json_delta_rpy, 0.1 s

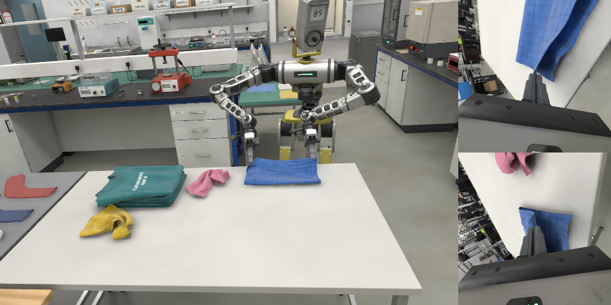R 541 -216 865, 70 16 -69, -68 -14 -72, 2. L 476 62 865, 71 16 -69, -67 -15 -73, 2. Base. Camera 1900 124 1571, -86 -28 -42, -27 96 -8

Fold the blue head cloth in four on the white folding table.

{"right": {"position": {"x": -2.5, "y": -0.8, "z": -3.4}, "rotation": {"roll": -0.1, "pitch": -0.3, "yaw": 0.0}, "grip": 0.03}, "left": {"position": {"x": -2.2, "y": -1.1, "z": -3.1}, "grip": 0.00}}
